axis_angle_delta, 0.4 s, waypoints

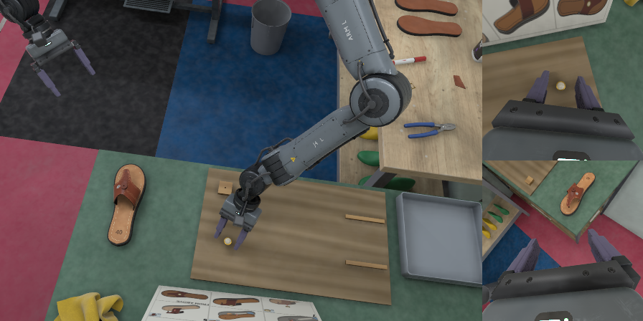R 472 -55 257, -7 62 -78, 100 4 -6, 94. L 378 493 63, 54 20 -82, 34 -94 0, 52. Base. Camera 607 686 1119, -35 -30 -89, -76 64 8

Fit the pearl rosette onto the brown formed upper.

right position: 0.0 0.0 0.0
left position: -0.1 -0.2 -3.3; rotation: -0.56 0.12 0.82 0.3; gripper: 4.2
base: 0.0 0.0 0.0
